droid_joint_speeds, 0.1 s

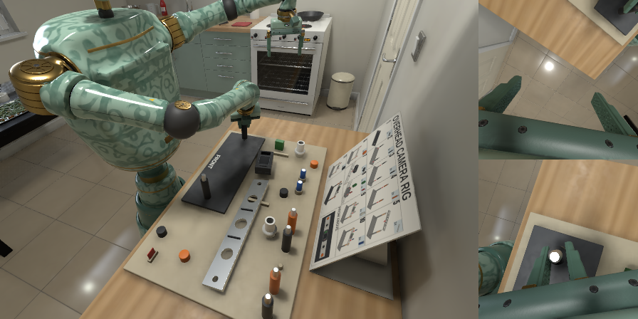R joints 77 -14 -96 68 -106 70 -62, 340 226 100, -24 42 -88, 87 50 0, 23. L joints 113 71 -94 95 143 -133 3, 434 452 323, -1 7 -100, -94 -35 -1, 110. Torso joints 394. Base. Camera 677 -558 632, -33 69 -64, 92 38 -5

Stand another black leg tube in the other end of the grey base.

[-0.04, -0.01, -0.02, -0.05, 0.00, -0.03, -0.03, 0.89, 0.00, 0.00, 0.00, 0.00, 0.00, 0.00, 0.00, 0.00, 0.000, 0.000, 0.000, 0.00]
